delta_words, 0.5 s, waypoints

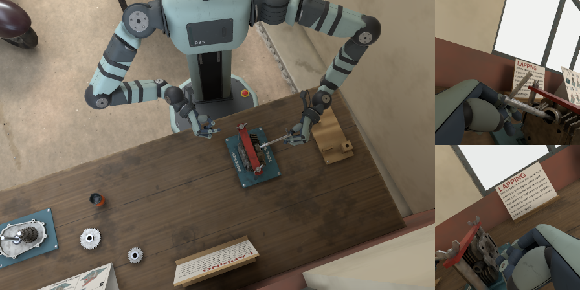R -27 1235 454, 97 17 -16, -16 2 -99, 0, tips 17 37 67, 15 40 104, 5 37 62, -8 34 55. L 203 1229 412, -90 30 -31, -23 27 94, 0, tips 12 -52 97, 18 -35 103, 4 -24 94, -9 -37 46. Base. Camera 1335, -2 95 31, 100 2 0

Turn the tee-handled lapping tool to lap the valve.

R right 1 up 1 away 3 tipaway 0t500500500i500499500m500500500r500500500 L left 3 up 8 away 13 tipaway 50 ccw 17 tipleft 18t506481485i496514491m500501499r500500500 B500500500
